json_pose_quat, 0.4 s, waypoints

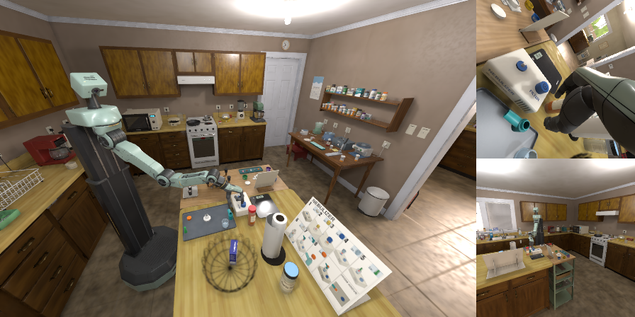R 869 115 1042, 24 -22 -94, 76 65 4, 35, tips 19 19 148, 19 93 150, 8 52 89, -13 48 79. Base. Camera 1127 -620 1822, -28 83 -49, 94 33 1
{"arm": {"position": [0.869, 0.115, 1.042], "rotation": [0.157, 0.413, 0.896, -0.052], "gripper": 0.035, "thumb": [0.019, 0.019, 0.148], "index": [0.019, 0.093, 0.150], "middle": [0.008, 0.052, 0.089], "ring": [-0.013, 0.048, 0.079]}, "base": [0.000, 0.000, 0.000]}

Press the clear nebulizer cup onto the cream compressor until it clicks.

{"arm": {"position": [0.828, 0.023, 1.020], "rotation": [0.169, 0.428, 0.885, -0.063], "index": [0.020, 0.093, 0.150], "ring": [-0.013, 0.048, 0.080]}}
